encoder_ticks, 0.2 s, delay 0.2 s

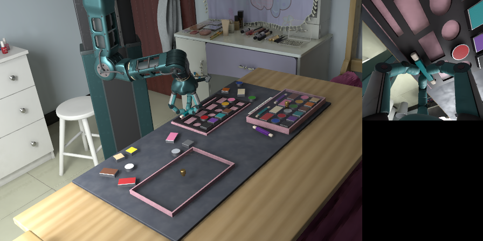R joints -54 -10 114 41 -106 92, 156 225 25, 0 0 -100, 90 -44 0, 15, tips 0 -16 135, 15 9 136, -13 7 135. Torso joints 734. Base. Camera 1492 -46 730, -87 16 -47, 23 97 -10
1430,1935,3345,2518,836,3095,15,0,-16,135,15,9,136,-13,7,135,734,0,0,2048

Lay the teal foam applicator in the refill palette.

1429,1933,3337,2516,845,3085,1,0,-15,134,8,5,132,-9,5,132,734,0,0,2048
